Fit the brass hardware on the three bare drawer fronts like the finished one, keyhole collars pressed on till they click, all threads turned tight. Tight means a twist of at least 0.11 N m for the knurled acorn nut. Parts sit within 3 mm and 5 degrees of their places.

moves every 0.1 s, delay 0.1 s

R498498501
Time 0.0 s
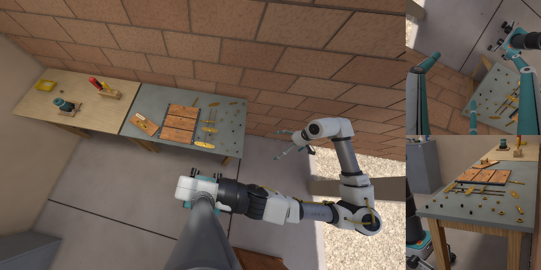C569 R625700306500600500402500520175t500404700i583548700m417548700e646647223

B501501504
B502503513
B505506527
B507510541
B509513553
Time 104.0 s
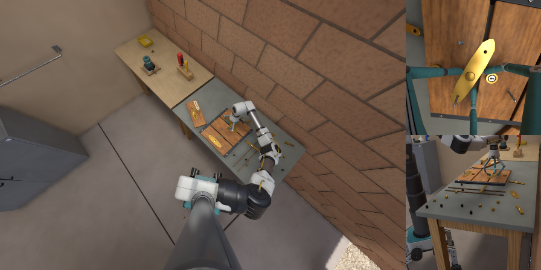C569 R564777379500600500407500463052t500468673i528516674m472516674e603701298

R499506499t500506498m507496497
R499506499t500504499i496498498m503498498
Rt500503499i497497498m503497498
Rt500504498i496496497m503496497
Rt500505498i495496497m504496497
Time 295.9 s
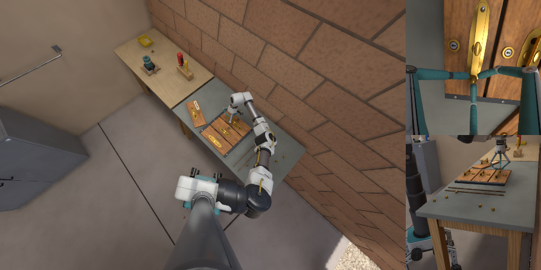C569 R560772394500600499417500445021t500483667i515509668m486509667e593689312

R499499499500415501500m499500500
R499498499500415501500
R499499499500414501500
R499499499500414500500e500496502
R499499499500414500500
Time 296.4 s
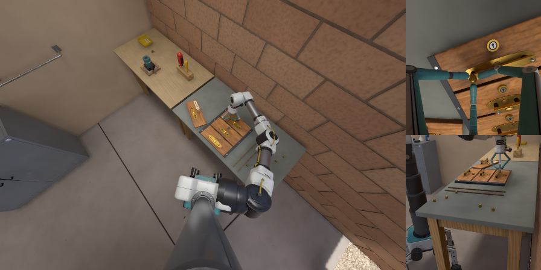C569 R560772394500600499513499401022t500483667i515509668m485509667e594686313

R499498499500414500500
R499498499500414501500
R499498499500414501500
R499499499500414501500
R499499499500415500500
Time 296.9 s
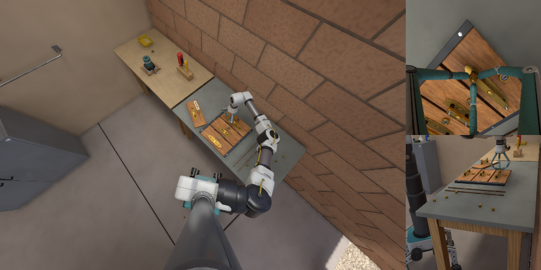C569 R560772394500600499595500469022t500483667i515509668m485509667e595684313

R499499499500415500500
R499498499500415500500
R499499499500414501500
R499499499500414501500
R499499499500414500500
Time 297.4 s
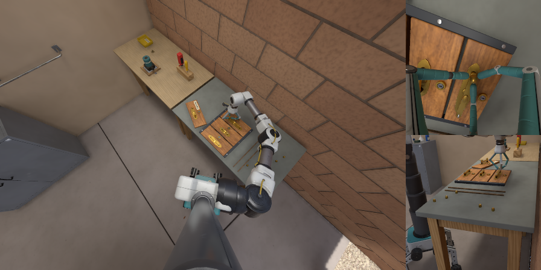C569 R560772394500600500577500563022t500483667i515509668m485509667e595682314

R499498499500418500500t500503500i497499500m502499500
R499498499500439500500t500505500i496497500m504498500
R499498499500463500500t500505500i496497500m504498500
R499499499t500505500i496497500m504498500
Rt500501499i499499499m501499500
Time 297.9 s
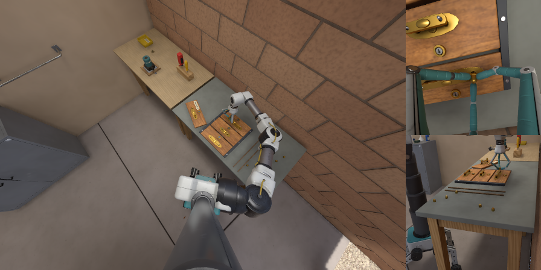C569 R560771394500600500492500600014t500488668i512507668m488507667e596680314

Rt500504497i494496496m505497497
Rt500508494i489493493m510494494
Rt500511493i487492491m513493492
Rt500509495i489493493m510495494
Rt500507497i491494495m508496496
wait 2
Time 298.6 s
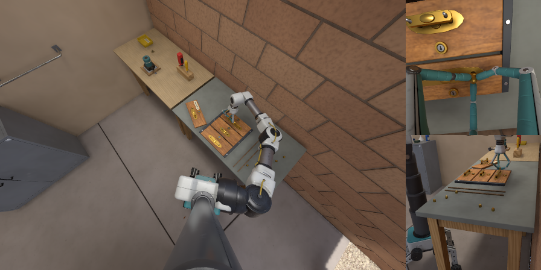C569 R560772394500600500489500599011t500489667i511507667m489506667e596680314

Rt500507496m508496495
hold
R500499499
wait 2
R500499499500525500500t500509494i488492492m511494493e498505499
R500499499500550500500t500510494m512494493
R500499499500571500500t500511493i486491491m513492492
R499499499500580500500t500513492i483491489m514490490
R499499499500583499500t500514491i481490488m515489489
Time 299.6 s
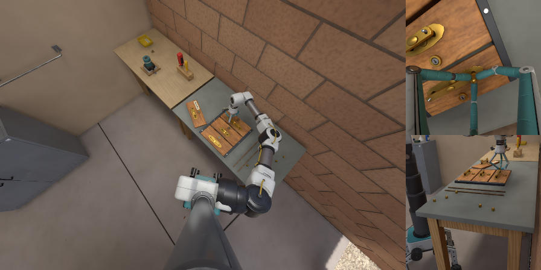C569 R560772394500600500546500589011t500489666i512505667m491507666e596682314

R499498499500585499500i480491488
R499498499500585500500
R499498499500586500500
R500498499500586500500
R500498499500586500500e496508499
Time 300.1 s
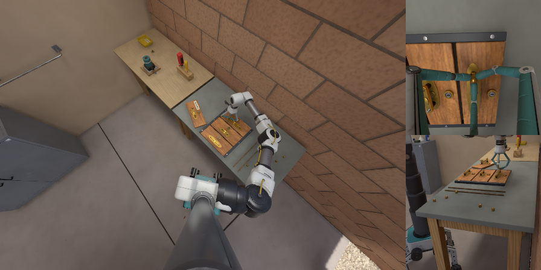C569 R560772394500600500600500510011t500489666i512505667m491507666e596683313

R500498499500585500500
R500498499500585500500
R500498499500585500500
R500498499500584500500
R500498499500573500500
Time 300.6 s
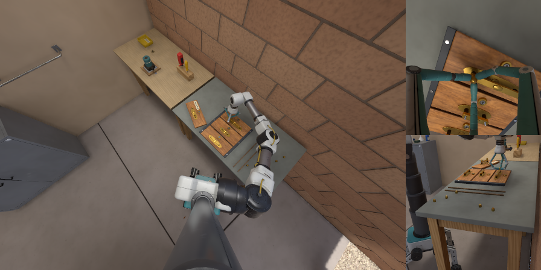C569 R560772394500600499543499410011t500489666i512505667m490507666e595686312

R500498499500560500500
R500498498500549500500i480492488m515488489
R500498498500543500500
R500498498500540500500
R500498498500540499500
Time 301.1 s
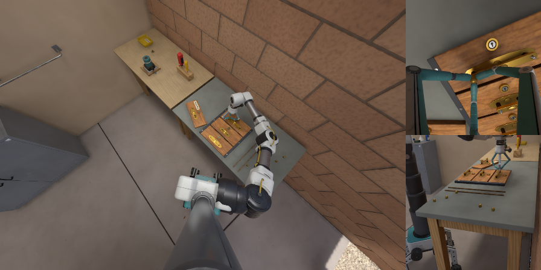C569 R560772394500600499476499403011t500489666i511505667m490507666e594687312

R500498498500540499500
R500498498501540500500
R500498498501540500500
R500498498501539500500e498507498
R500498498500539500500
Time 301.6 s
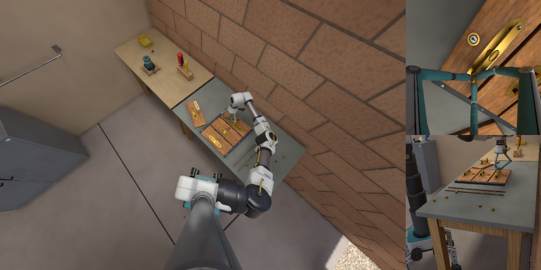C569 R560772394500600499431500428011t500489666i511505667m490508666e594688311

R500498498500538500500t500513492i480493488m515486489
R500498498500532500500
R500498498500525499500
R500498498501519499500
R500498498501515500500
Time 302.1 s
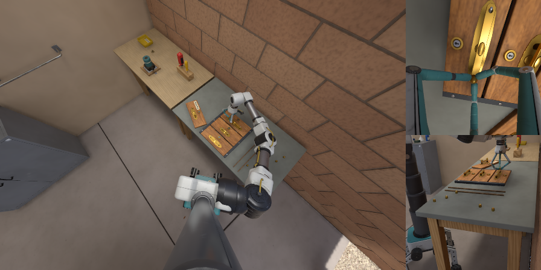C569 R560772394500600499408500461011t500489666i512505667m490508666e593690311

R500498498501514500500
R500498498500513500500i479494487m514485488
R499498498500513500500
R499498498500513500500
R499498498500514500500
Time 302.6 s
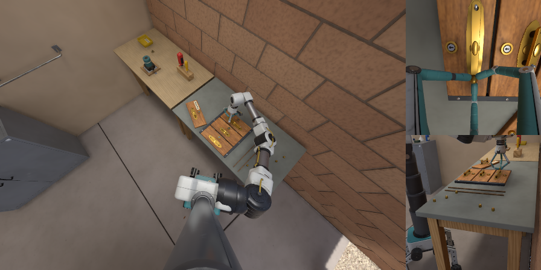C569 R560772394500600499403500477011t500489666i512505667m490508666e593691311

R499498498501514499500
R499498498501514499500
R499498498501513499500i478495487m513484488
R499498498500513500500
R499498499500500500500
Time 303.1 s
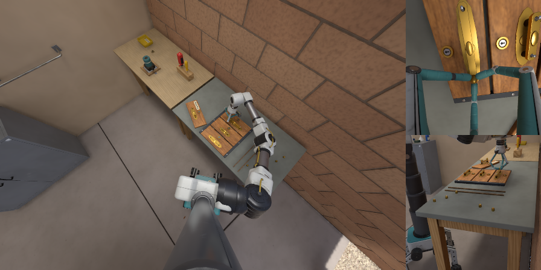C569 R560772394500600499400500495011t500489666i512505667m490508666e593691311

hold
hold
hold
hold
Rt500512493i481493489m514488489
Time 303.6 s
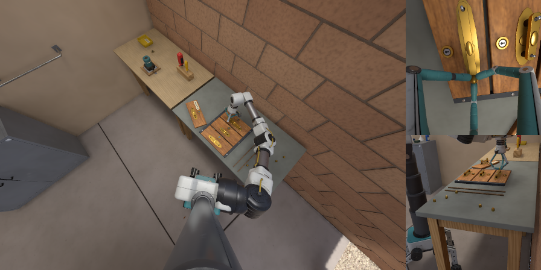C569 R560772394500600499400500491011t500489666i511505667m490507666e592691311

Rt500505497i490498496m506493496
Rt500499500i499500500m500500501
Rt500499500i501500500m499500500
Rt500498500i501501500m499501500
Rt500498500i501501500m498501500
Rt500497500i502502500m497501500
hold
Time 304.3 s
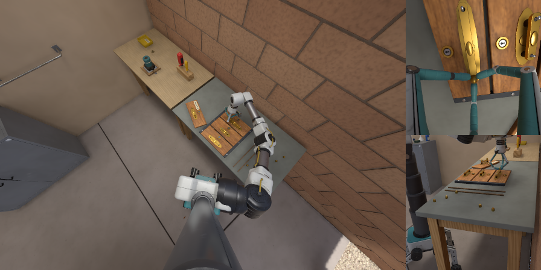C569 R560772394500600499400500492016t500486666i513507668m488509667e592691311

hold
Rt500499501
Rt500499501
Ri500501500
Rt500499500
Rm499499500
hold
Rt500499500i501500500m499500500
R499493499t500497500i503501500m497502500
R499486499
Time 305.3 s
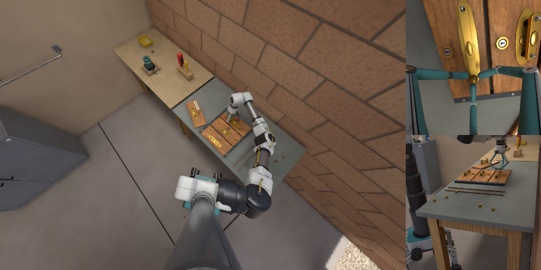C569 R560772394500600499400500492024t500481667i516509668m484509667e592691311

R505478494500496500500
R514474487500491500500
R530477474500482500500
R546484461500474500500
R558491451500468500500
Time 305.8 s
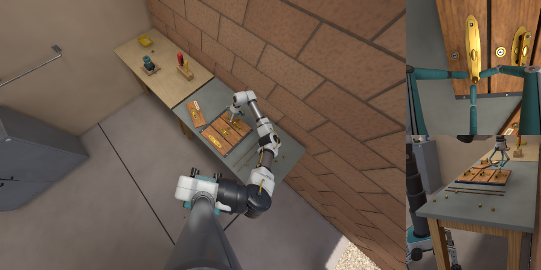C569 R567764389500600500403500477028t500480667i518510668m482510667e603689306

R565496446500465500500
R566499444500464500500
R567502443499463500500
R566502444499463500500
R566503443499463500500
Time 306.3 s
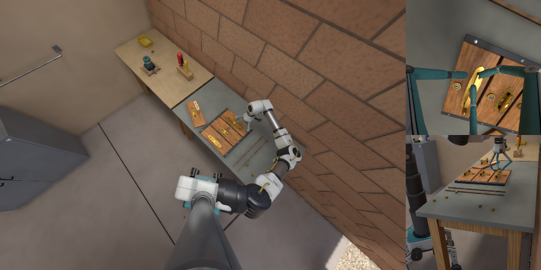C569 R592764369501600500423501436028t500480667i518510668m482510667e624686285

R566503444500463500500
R567505444500463500500
R567505444500463500500
R567505445499463500500
R567506444499463500500
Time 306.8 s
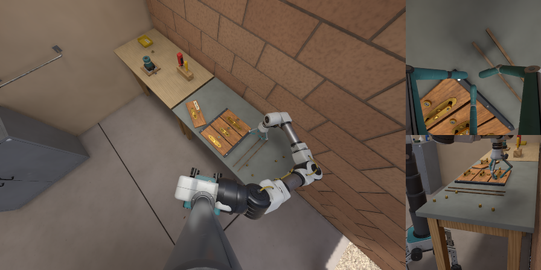C569 R618767348500600500462500407028t500480667i518510668m482510667e638680262

R567506445500463500500
R567507444500463500500
R567507444500463499500
R567508445500463499500
R566510445500463499500
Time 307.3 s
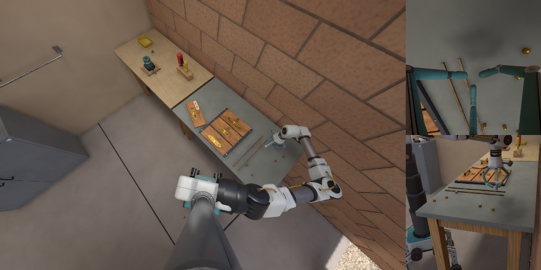C569 R643770328500600500510500400028t500480667i518510668m482510667e644670243

R562510449500466500500
R555510454500469500500
R545509462501475500500
R535509471501480499500
R524507479501486499500
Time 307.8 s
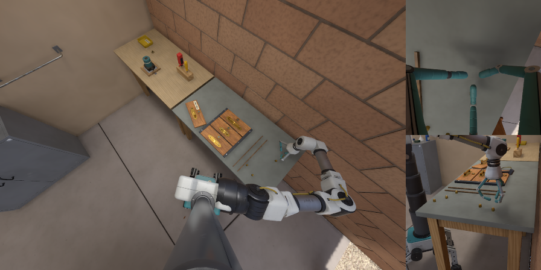C569 R664774312500600501547500412028t500480667i518510668m482510667e645664232

R514506487500490499500
R507504492
hold
R500501498500499500500
R499499499
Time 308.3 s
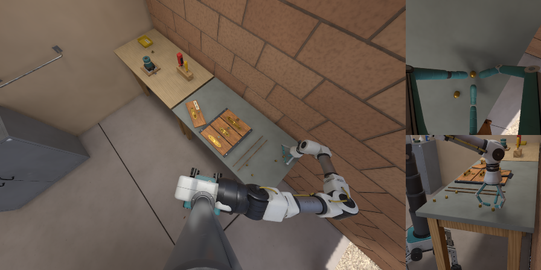C569 R668776309501600501554500416028t500480667i518510668m482510667e645663231

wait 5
R498498500
hold
hold
R497503500
R497507499499500500500
R497512499
R497514499
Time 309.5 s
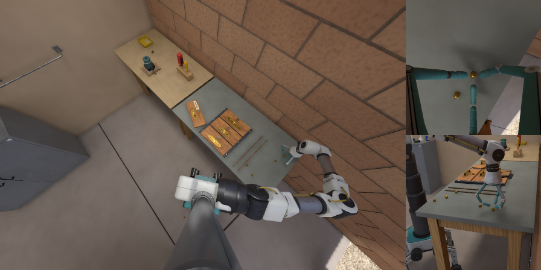C569 R668778309500600500554500416028t500480667i518510668m482510667e645665232

R498513499
R498510499
R498507499
R499504499
hold
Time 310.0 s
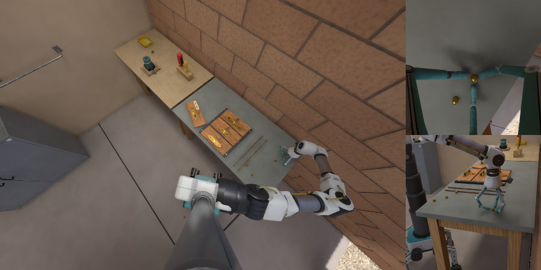C569 R667783309500600500554500416028t500480667i518510668m482510667e645667233

hold
hold
hold
Rt500505500i495498500m504498500
hold
Rt500505500i495498500m504498500
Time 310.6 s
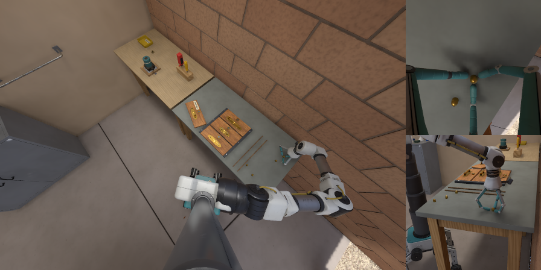C569 R667783309500600500554500416020t500484667i514508668m485509667e645667233

Rt500505500i495497500m504498500
Rt500505500m504498500
Rt500505500i499499500m504497500
Rt500501499i497498498m502498499
Rt500503497i494496496m505497497
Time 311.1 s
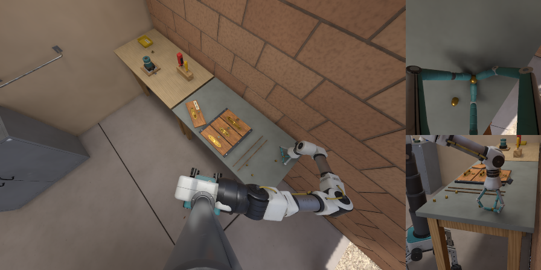C569 R667783309500600500554500416013t500488668i511507668m488507668e645667233

Rt500505496i493496495m506496496
Rt500504497i495497497m505498497
hold
Rm505497497
hold
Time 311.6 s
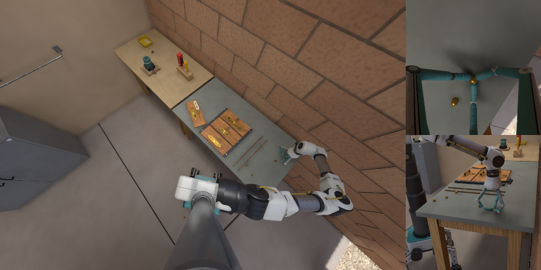C569 R667783309500600500554500416012t500488667i510506667m489507667e645667233

hold
R493494503500495500500t500504498
R487489508500488500500i495497497m505497497
R476484517500478500500
R465482525500469500500m505496496
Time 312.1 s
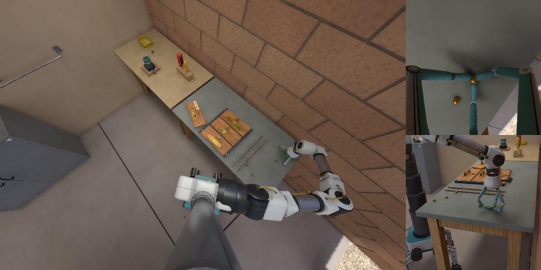C569 R665781311500600500562500422012t500488667i510506667m489507667e645667233

R451481535500458500500
R440481542500449500500
R432481548500443500500i496497498m504498498
R429482551500441500500
R428483552500440500500i495496497m505497497
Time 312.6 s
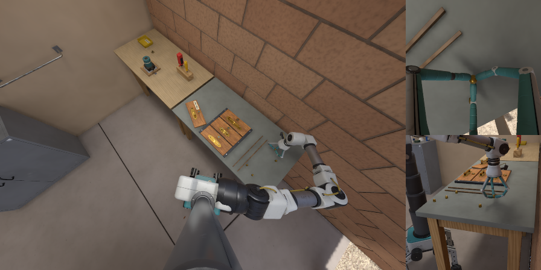C569 R643775326500600500597500474012t500488667i510506667m489507667e644672242

R427484552500439500500t500505498i494496497m506496497e489518549
R427485552500439500500t500505497i493496496m506496496
R426486552500439500500
R427487552500439500500
R427489552500439500500
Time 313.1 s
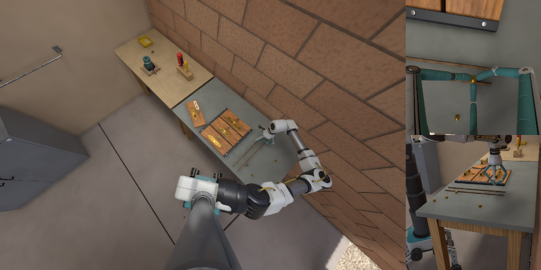C569 R616770345500600500586500551011t500488666i510506667m489507666e638678261

R427489552500439500500
R427491551500439500500
R433492547500444500500
R441495541500451500500
R453497533500461500500
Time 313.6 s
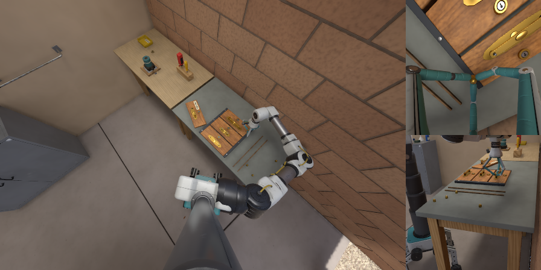C569 R591767364500600499527501596011t500488666i510506667m489507666e627683284

R464499525501469500500
R475501516501479500500
R484501510501486500500
R491502504
hold
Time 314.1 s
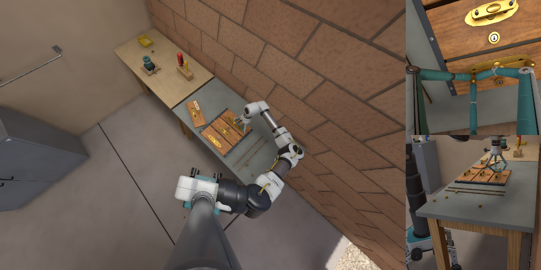C569 R581768371500600500497500600011t500488666i510506667m489507666e621683292

hold
hold
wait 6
R500499500
R500501500
R500503500
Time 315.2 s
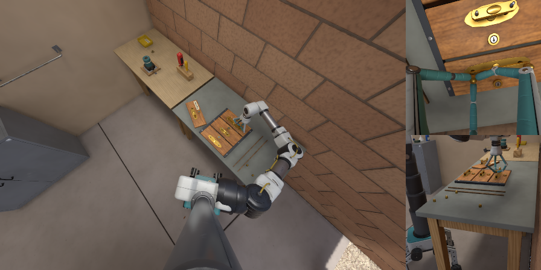C569 R581768371500600500497500600011t500488666i510506667m489507666e620683292

R499505499
R499506499
R499507499
hold
R499503500
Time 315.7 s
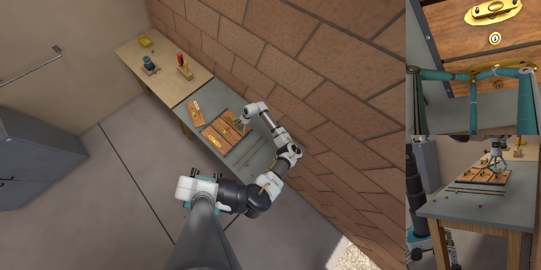C569 R581771371500600500496500600012t500488666i510506667m489507666e620684292

hold
hold
hold
R499500499500524501500t500508496i490493494m510494495
R499500500500548501500t500510495i489493493m511493494
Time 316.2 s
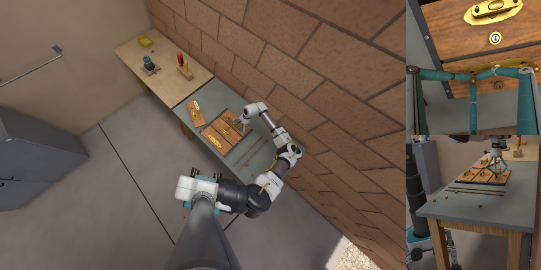C569 R581771371500600500497500600012t500488666i510506667m489506666e620685292

R499500500500569500500i488493493m512493494
R499500499499578500500m511493494
R499500499499582500500
R499500499500583500500
R499500499500583500500
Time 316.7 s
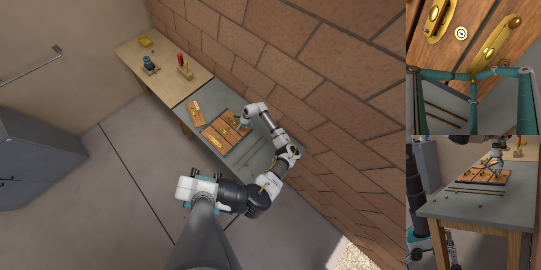C569 R581771372500600500582500557011t500488666i510505667m489507666e619687292

R499500499500583500500e496513496
R499500499500584500500
R499500499499584500500
R499500499499584500500
R499500499500584500500
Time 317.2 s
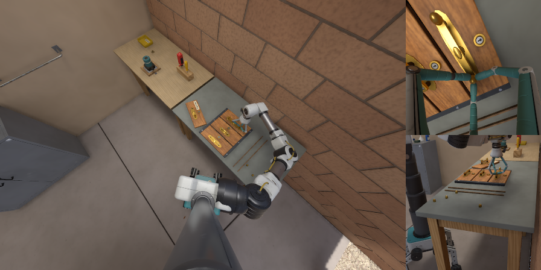C569 R582771372500600500593500464011t500488666i510505667m489507666e618691290

R499500499500584499500
R499500499500584499500
R498500499500583500500e492516497
R498500499500583500500t500510494m510492494
R498500499500583500500
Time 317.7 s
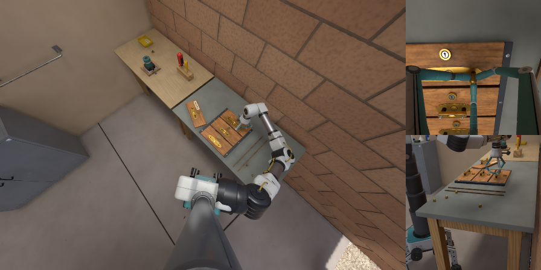C569 R582771371500600500500500400011t500488666i510505667m489507666e616696289

R498500499500584500500
R498500500500584500500
R498500500500584500500
R499500500499584500500
R499500500499584500500e488517497
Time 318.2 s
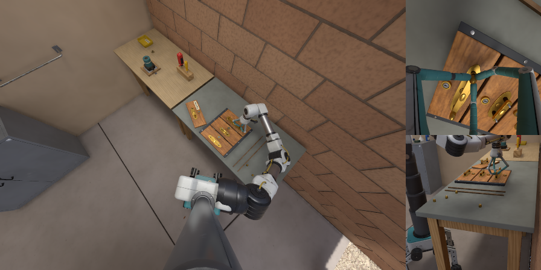C569 R581772371499600500411499454011t500488666i510505667m489507666e613702288

R499500500499584499500
R499500500499583499500i487494493m510491495
R499500500500583499500
R499500500500580499500t500507496i490496495m507493496
R500500500500562499500t500503499i496498499m503498499
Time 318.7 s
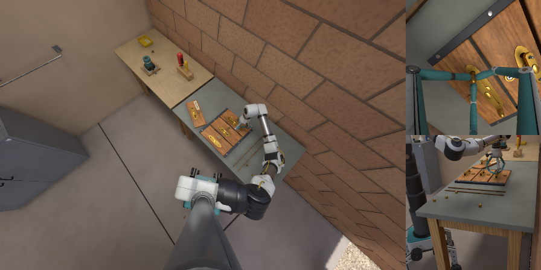C569 R581772372500600500418500557011t500488666i510506667m489507666e608708286

R500500500499536500500t500499500i501500500m500501500
R500500500500495500500t500499500m499501500e499501500
R499500499500459500500t500498500i501501500m498501500
R499499499500434500500t500498500i502501500m498501500
R499498499500421500500t500498499i502501500
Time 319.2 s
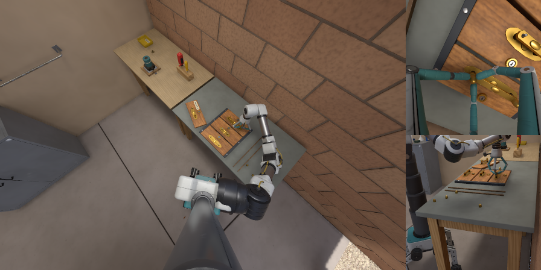C569 R582772371500600500417500555017t500485667i513507667m487508666e608708286

R499497500500417500500
R499498499500415500500t500499500i502501500m499500501
R499498499500415500500t500499501i501501500
R499498499500414500500m499500501
R499498499500414501500t500499501m499500501e509486502
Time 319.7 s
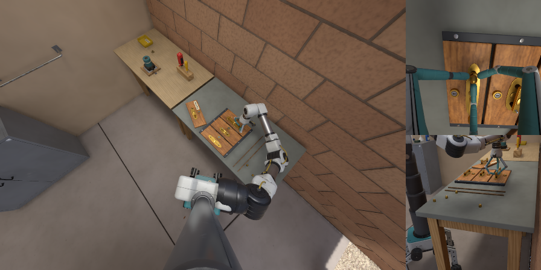C569 R582772371500600500413500451020t500483667i515508667m486509667e613701288

R499498499500414501500
R499498499500415501500i500501500
R499498499501415501500
R499498499501415500500
R499498499501414500500
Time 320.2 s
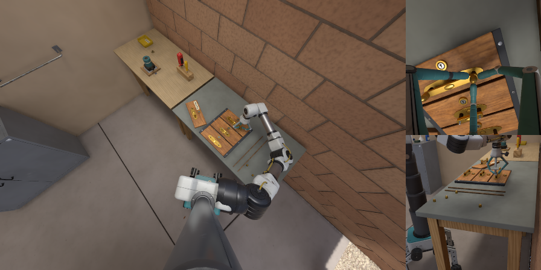C569 R581772371500600500506500400021t500483667i515509667m485509667e616696289

R499498499500414500500
R499498499500414500500
R498498499500414500500
R499498500500414500500e504491502
R499498499500414501500
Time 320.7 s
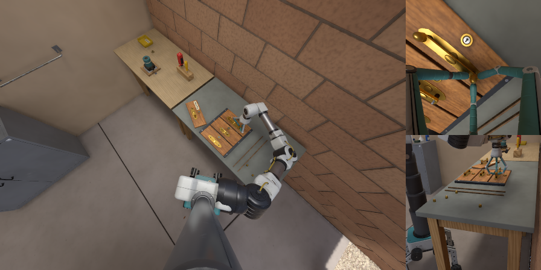C569 R581771371500600500588500452021t500483667i515509667m485509667e618692290

R499498499500415500500
R499498499500415501500
R499498499500414500500
R499498499500414500500
R499498499500414500500
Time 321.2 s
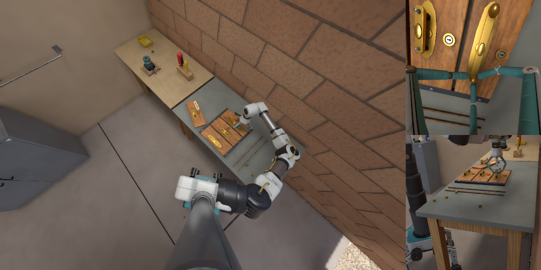C569 R581771371500600500575500567021t500483667i515509667m485509667e619687291

R499499499500414500500
R499498500500418501500t500503500i498499500m502498500
R499499499500439500500t500505500i496497500m504497500
R499498500t500505500m504498500
R499498499500484500500t500505500i496497500m504498500
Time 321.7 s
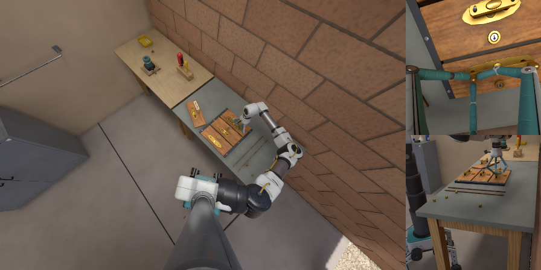C569 R581771371500600500490500600014t500487668i512507667m488506668e620684292

Rt500501499i499500499m501500499
R499499499t500505496i495497496m506497496
Rt500509494i490494494m511494493
Rt500511493i488492492m513493492
Rt500510494i488492493
hold
Rt500509495
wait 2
R499499499500525500500
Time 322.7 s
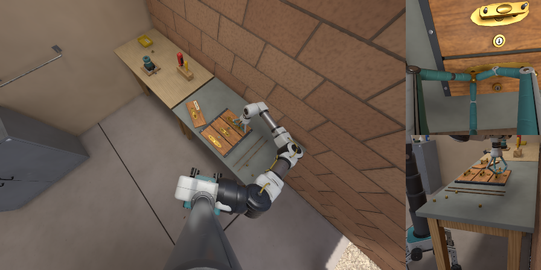C569 R581771371500600500486500599011t500489666i511507666m489506667e620684292

R499499499500549500500
R499499499500571500500e497511497
R499499499500580500500
R499499499500584500500
R499499499499585500500
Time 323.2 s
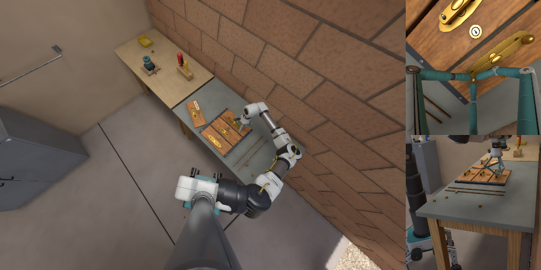C569 R581771371500600500561500579011t500489666i511507666m490506667e620687291

R498499500499585500500
R498499500499585500500
R499499500500585499500
R499499500500585499500
R499499500500585499500e495513496
